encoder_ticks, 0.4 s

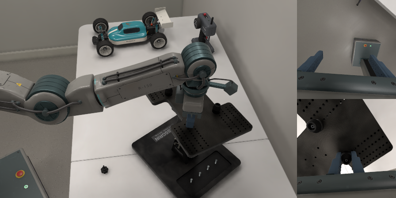R joints 66 35 37 14 -106 -164, 695 -653 1046, 1 0 -100, -70 -71 0, 22. L joints -15 145 121 134 -51 23, 451 377 1186, 0 0 -100, 0 -100 0, 110. Torso joints 791. Camera 300 -1018 1691, 39 56 -73, 81 -58 -1
2799,2451,2470,2212,841,182,22,1883,3695,3429,3575,1466,2307,110,791

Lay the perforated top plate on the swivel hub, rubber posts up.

2800,2451,2467,2212,844,182,46,1882,3696,3429,3576,1467,2306,110,792
